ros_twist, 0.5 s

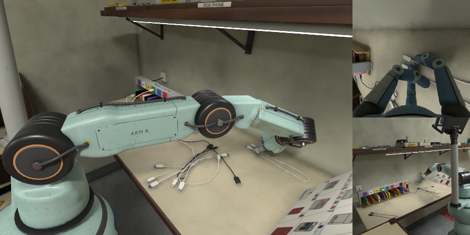R 715 -95 25, 31 63 -71, -32 -64 -70, 26, tips 0 29 102, 15 9 147, -14 9 147. Base. Camera -15 -441 536, 54 70 -46, 80 -60 1

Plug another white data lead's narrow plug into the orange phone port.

twist: {linear: {x: 0.000, y: 0.013, z: -0.010}, angular: {x: 0.00, y: 0.00, z: 0.00}}
gripper: {position: 0.026}
thumb: {thumb_x: 0.000, thumb_y: 0.000, thumb_z: 0.000}
index: {index_x: 0.000, index_y: 0.000, index_z: 0.000}
middle: {middle_x: 0.000, middle_y: 0.000, middle_z: 0.000}
cmd_vel: {linear: {x: 0.000, y: 0.000}, angular: {z: 0.000}}
